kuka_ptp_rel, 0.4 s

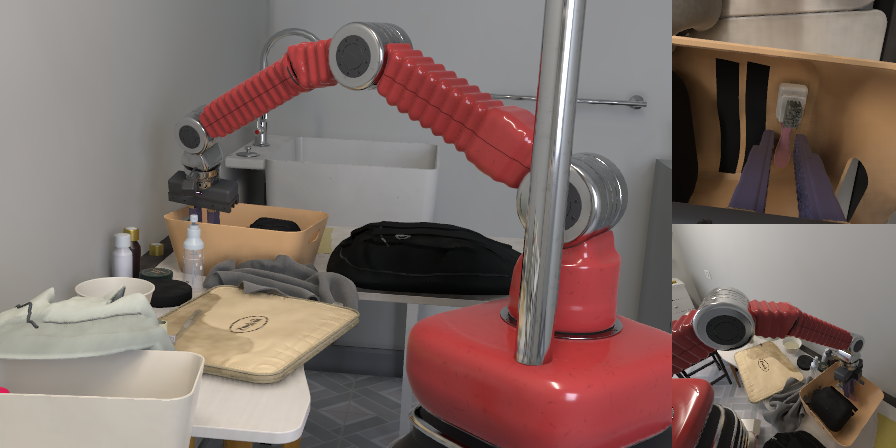R joints -15 58 61 -19 52 -98, 792 136 23, 25 -20 -95, 82 56 9, 21. Camera -804 1107 498, 76 -62 -21, -62 -78 4

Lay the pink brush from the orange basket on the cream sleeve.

PTP_REL {A1 0.00, A2 -0.06, A3 0.21, A4 -0.04, A5 -0.14, A6 0.06}
GRIP(8.1)
